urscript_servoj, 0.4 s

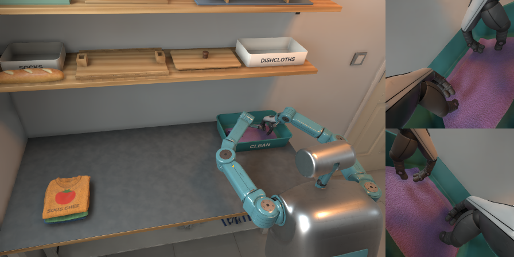R joints 112 15 -76 62 63 -72 34, 756 -74 845, 0 0 -100, 97 23 0, 27, tips 15 26 124, 21 68 125, 4 68 125. L joints 112 18 -76 63 65 -71 32, 757 91 844, -1 0 -100, -97 25 0, 14, tips 16 -34 122, 21 -61 124, 4 -66 124. Torso joints 80. Base. Camera -411 740 1950, 73 -22 -64, -23 -97 7
servoj([1.9545, 0.2604, -1.3219, 1.0873, 1.1020, -1.2503, 0.5996]) # right
rq_move(182) # right
set_thumb([0.015, 0.026, 0.124]) # right
set_index([0.021, 0.068, 0.125]) # right
set_middle([0.004, 0.068, 0.125]) # right
servoj([1.9547, 0.3073, -1.3288, 1.1068, 1.1372, -1.2335, 0.5573]) # left
rq_move(217) # left
set_thumb([0.016, -0.034, 0.122]) # left
set_index([0.021, -0.061, 0.124]) # left
set_middle([0.004, -0.066, 0.124]) # left
set_torso([0.080])
set_base([0.000, 0.000, 0.0000])

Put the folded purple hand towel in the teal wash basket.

servoj([1.9622, 0.2389, -1.3148, 1.0271, 1.1116, -1.2421, 0.5603]) # right
rq_move(179) # right
set_middle([0.004, 0.069, 0.125]) # right
servoj([1.9640, 0.2846, -1.3215, 1.0497, 1.1475, -1.2291, 0.5213]) # left
rq_move(180) # left
set_thumb([0.015, -0.025, 0.124]) # left
set_index([0.021, -0.069, 0.125]) # left
set_middle([0.004, -0.068, 0.125]) # left
set_base([0.000, 0.000, 0.0002])
